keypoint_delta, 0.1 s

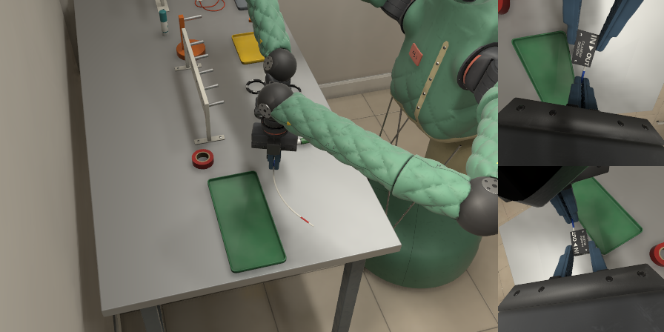R 57 1102 1110, -8 71 -70, -99 0 12, 29. L 55 1100 1036, 0 100 0, 99 0 -12, 3. Camera 2021, -1 73 68, 100 1 0

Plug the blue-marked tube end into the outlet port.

R499499499472501504529501497 L501500510496499502505499501
